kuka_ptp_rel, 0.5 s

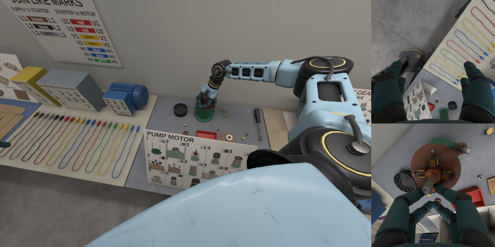R joints 84 64 -106 88 -79 59 -7, 504 -326 141, 9 24 -97, -89 -41 -18, 4, tips 19 -10 130, 19 10 131, -19 4 131, -19 -6 130. L joints 136 83 -123 113 -80 100 29, 399 383 354, 0 0 -100, 100 0 0, 112, tips 19 66 131, 19 -66 131, -19 -66 131, -19 66 131. Torso joints 849. Base. Head -26 57. Camera 117 -30 685, 48 -24 -84, -43 -90 0

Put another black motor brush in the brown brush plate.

R: PTP_REL {A1 -0.25, A2 0.39, A3 -0.06, A4 0.40, A5 -0.20, A6 -0.29, A7 0.00}
R: GRIP(0.0)
